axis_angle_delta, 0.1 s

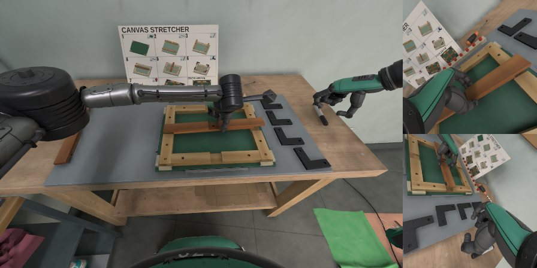R 462 -433 133, -1 0 -100, 71 70 0, 23, tips 16 20 106, 17 73 108, 6 43 74, -10 41 66, -21 39 60. L 490 -104 66, -4 -1 -100, -100 0 4, 30, tips 15 -24 124, 23 -69 125, 6 -69 125, -10 -43 56, -22 -42 51. Base. Head -3 46. Camera 113 -5 463, 64 -4 -77, -5 -100 0

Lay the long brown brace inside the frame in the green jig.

right position: 0.0 0.0 0.0; gripper: 2.3; thumb: 0.0 0.0 0.0; index: 0.0 0.0 0.0; middle: 0.0 0.0 -0.1; ring: 0.0 0.0 0.0; little: 0.0 0.0 0.0
left position: 0.0 0.0 -0.1; rotation: 0.78 0.63 -0.07 0.4; gripper: 1.5; thumb: 0.3 -3.0 -1.1; index: -0.2 1.6 -0.5; middle: -0.1 1.4 -0.5; ring: 0.0 0.1 0.0; little: 0.1 0.0 0.0
base: 0.0 0.0 0.0
head: 0.1 -0.1
